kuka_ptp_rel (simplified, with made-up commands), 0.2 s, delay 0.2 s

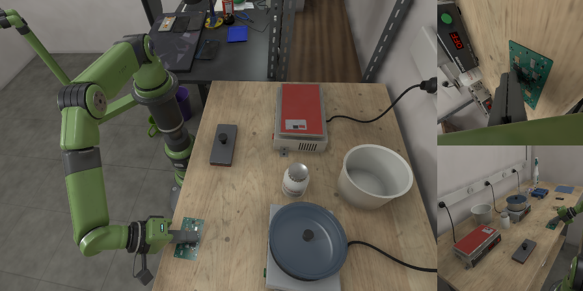R joints 37 70 65 30 86 -68, 504 -149 7, 34 72 -60, -26 -54 -80, 0. Camera 713 -138 616, -54 25 -80, 57 81 -12

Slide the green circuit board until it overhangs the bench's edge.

PTP_REL {A1 2.47, A2 0.68, A3 -0.25, A4 -1.33, A5 3.08, A6 -2.99}
